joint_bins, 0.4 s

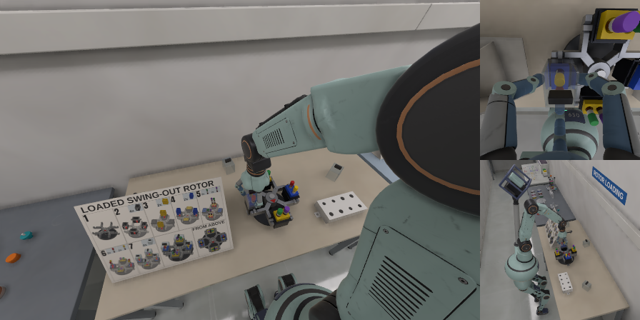R joints -9 4 126 -2 41 130, 345 55 153, 1 0 -100, -50 -87 0, 56, tips 0 -36 147, 32 19 147, -31 17 147. Torso joints 255. Base. Camera 51 189 683, 66 -19 -73, -27 -96 0

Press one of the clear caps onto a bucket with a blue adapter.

128 128 128 128 128 128 120 128 124 128 131 130 128 125 130 128 128 128 128 128
